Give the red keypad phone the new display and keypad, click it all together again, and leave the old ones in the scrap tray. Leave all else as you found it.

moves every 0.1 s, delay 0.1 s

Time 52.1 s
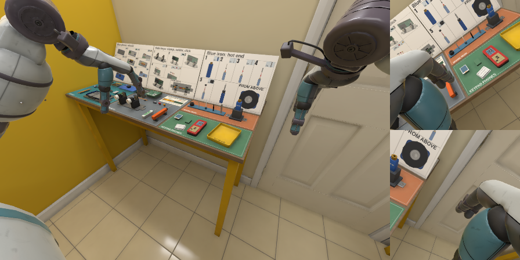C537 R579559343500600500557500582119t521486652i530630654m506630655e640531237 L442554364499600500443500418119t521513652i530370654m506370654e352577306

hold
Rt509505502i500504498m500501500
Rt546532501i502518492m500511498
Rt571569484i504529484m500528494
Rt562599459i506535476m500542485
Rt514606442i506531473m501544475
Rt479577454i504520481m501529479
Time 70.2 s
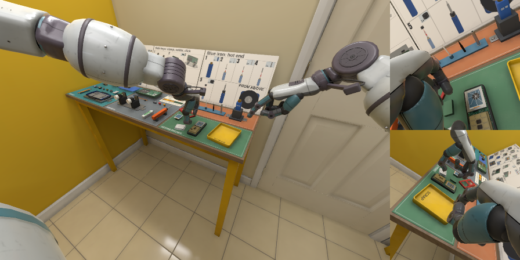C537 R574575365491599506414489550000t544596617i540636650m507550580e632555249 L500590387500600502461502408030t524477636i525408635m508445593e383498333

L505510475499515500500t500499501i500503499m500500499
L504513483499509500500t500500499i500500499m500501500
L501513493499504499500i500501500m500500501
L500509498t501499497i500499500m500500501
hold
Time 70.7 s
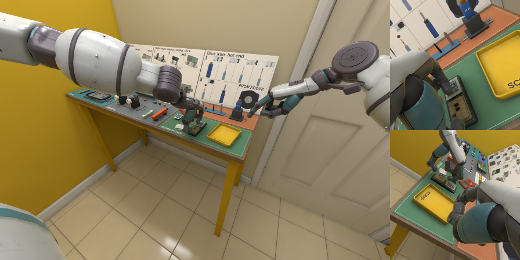C537 R574575365491599506414489550000t544596617i540636650m507550580e632555249 L501595381501600501450501413028t524476634i525409635m508446593e380502333

hold
hold
L500501500
L500503501
L500505501
L500505500
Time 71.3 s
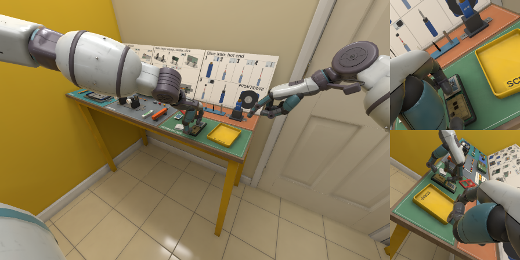C537 R574575365491599506414489550000t544596617i540636650m507550580e632555249 L501596381501600501450501413027t524475633i525409635m508446593e381502333

L500505499
L500503500
L500502500
hold
hold
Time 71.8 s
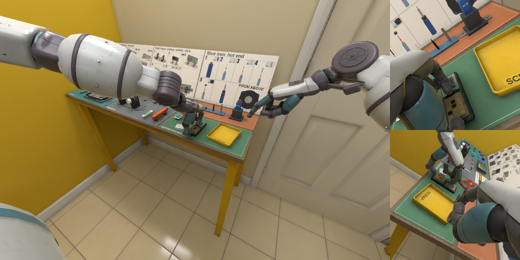C537 R574575365491599506414489550000t544596617i540636650m507550580e632555249 L501598381501600501450501413027t524475633i525409635m508446593e381503333

hold
Lt499497500i500503500
Lt500495500i501505500
hold
Lt500497500i500504500
Lt500498500i500504500
Lt500502500i500500501
Lt500501500i500501500m500500499
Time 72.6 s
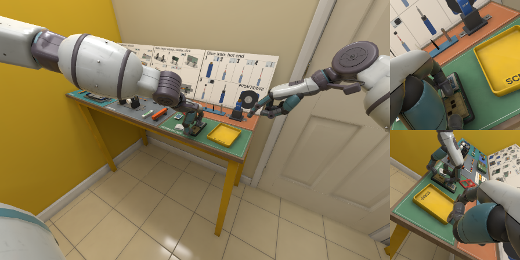C537 R574575365491599506414489550000t544596617i540636650m507550580e632555249 L501598381501600501450501413021t524471633i525414635m508446593e381503333

Lt500498499i500503499m500501496
L500497500t500498500
L500491500t500497499i500504499m500500496
L506484499500501501500t500496499i501505499m500500496
L515481497499502501500m500500496e512485502
R500500500 L528484494497503502500m501500496e526478508
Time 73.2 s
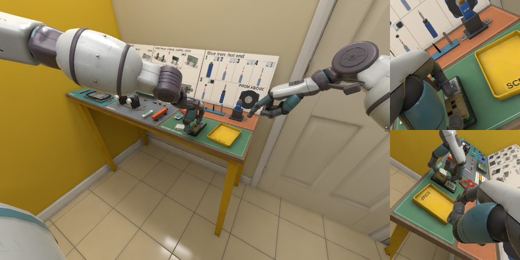C537 R574575365491599506414489550000t544596617i540636650m507550580e632555249 L505591380500600500449500414020t524470633i526414636m508446586e383499333

L539492492496505503500m501500496
L545498492495506503500m500500496
L544502491495506503500
L535506492496505502500m500499497
L526512494498504501500
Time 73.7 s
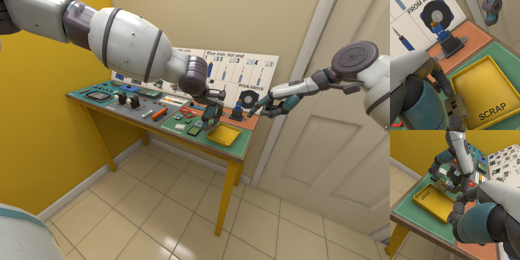C537 R574575365491599506414489550000t544596617i540636650m507550580e632555249 L524592375494600492441490420020t524470633i526414636m509445580e406488340

L515516496499502500500
L506517499m500499499
L501513500
hold
hold
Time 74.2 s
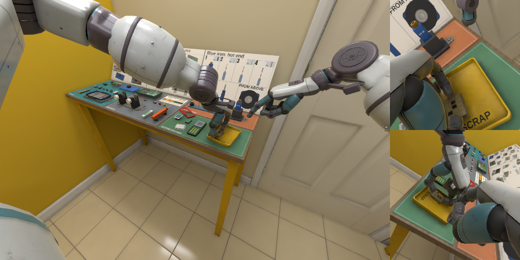C537 R574575365491599506414489550000t544596617i540636650m507550580e632555249 L527598374494599492440490420020t524470634i526414636m509444579e412489343

hold
Lt500498499i500503499
Lt500500499i500501500
Lt500501500i500499500
hold
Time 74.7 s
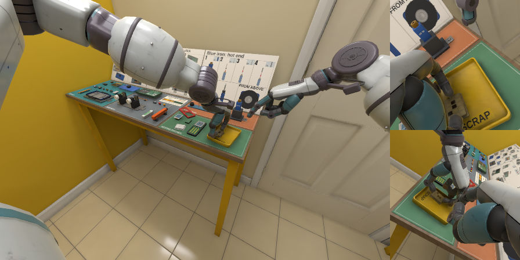C537 R574575365491599506414489550000t544596617i540636650m507550580e632555249 L527598375494600492440490420021t524471633i525414636m509444579e412489343

Lt500502501i500498500
Lt500504500i499495500m500501506
Lt500505500i499494500m500500507
Li499496499m500500507
Lt500501500m500500507
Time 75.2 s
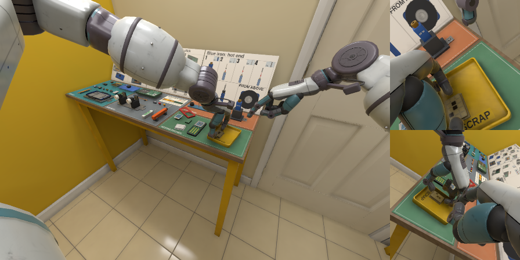C537 R574575365491599506414489550000t544596617i540636650m507550580e632555249 L527598375494600492440490420029t524476634i524408636m509445586e412489343

Lm500501506
R494502502 L500496500m500501505
R484505505500501501500 L500488500
R472509508e493503509 L495482505
R464511510501502502500e491504511 L486481512501498499500
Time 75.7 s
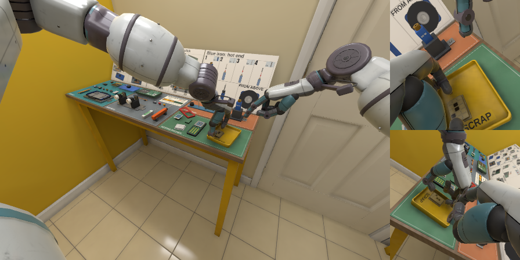C537 R568577367490599506415488551000t544596617i540636650m507550580e630556251 L526594375494600492440490420028t524476633i524408635m509446593e410488342

R457511512502503502500 L476487519503496498500
R453514514502504503500 L470493524504495497500
R452516515502503503500 L468499525504494497500
R455517516502503503500e484512516 L470501525504494497500
R461517516502503503500e485509515 L475505521504495498500
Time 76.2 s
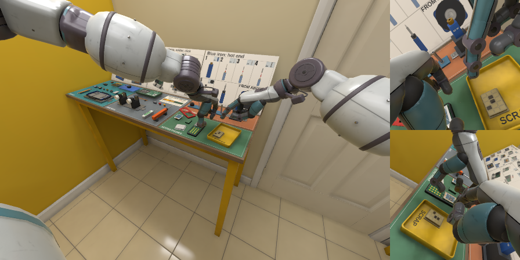C537 R545585374486599509418484555000t544596617i540636650m507550580e623561259 L513590387500600498447498415028t524476633i524408635m509446593e395493338

R467516516502502502500 L480509517503497499500
R473516515 L488511511502498500500
R478514514 L494513505
R484513511 L499511501
R488510509 L500506500
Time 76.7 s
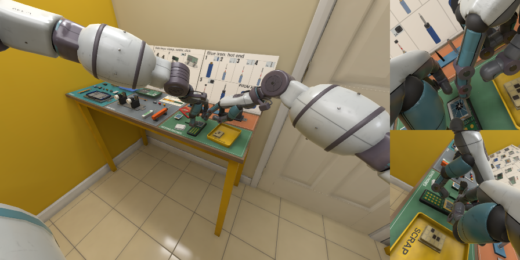C537 R531592382485598510419481556000t544596617i540636650m507550580e615565267 L507596392500600501450501413028t524476633i524408635m509446593e391497337

R492506506
hold
R499500500
hold
hold
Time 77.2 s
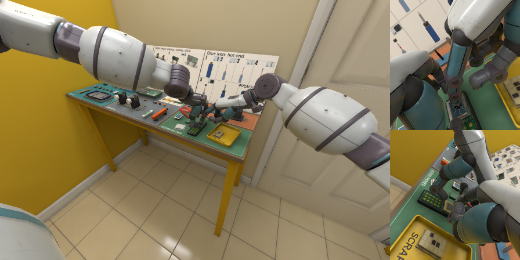C537 R529594383485598511419481556000t544596617i540636650m507550580e613566268 L507596392500600501450501413028t524476633i524408635m509446593e391498338

R498502502 L500501500
R496504504 L500503500
R494506505e496500503 L500505500
R495508504e497501502 L500506500
R496509502e498503501 L500505500
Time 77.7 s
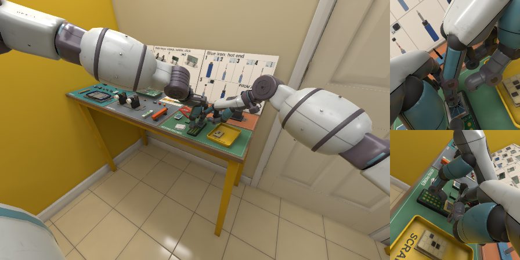C537 R527597385485598511420481556000t544596617i540636650m507550580e611566270 L507598392500600501450501413028t524476633i524408635m509446593e391498338

R498509501 L500503500
R500507500
R500505500
hold
hold
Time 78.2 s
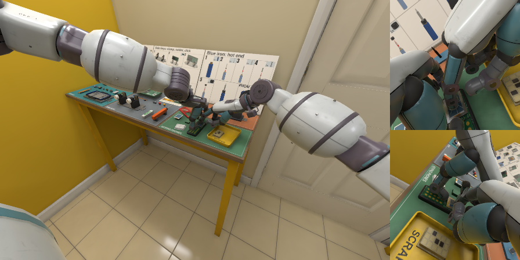C537 R527599385484598511420481556000t544596617i540636650m507550580e611568270 L507598392500600501450501413028t524476633i524408635m509446593e391498338

R500501500
Ri501499500
R500501500500500500500
hold
hold
R500501500
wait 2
Ri500499501
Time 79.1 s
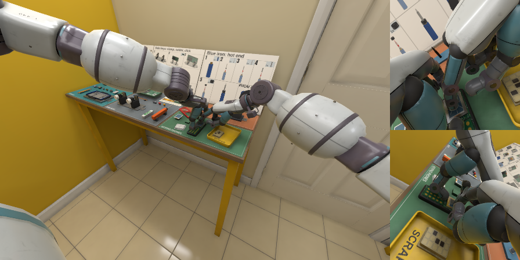C537 R527599385484598511420480556000t544596617i540637650m507550580e611568269 L507598392500600501450501413028t524476633i524408635m509446593e391498338

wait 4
Lt500498500i500503500
Lt500496500i500505500
Lt500495500
Ri499499500 Lt500495500i500505500
Li500505500
Ri499498500 Li500499500
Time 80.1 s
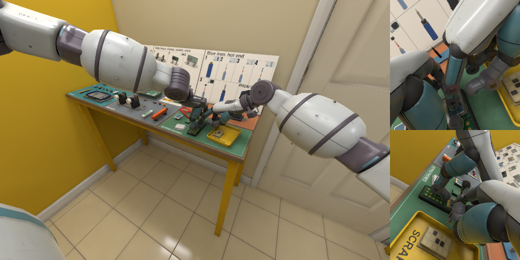C537 R527599385484598511420480556000t544596617i540637650m507550580e611568269 L507598392500600501450501413020t524470634i525413635m509446593e391498338

Ri500498500 L500501500t500502500i500501500
Lt500500499i500503499m500500499
Lm500500496
R500501500i500497501 Lt501498499i501504499
R500502500 Lt501497499i501504499m500500496
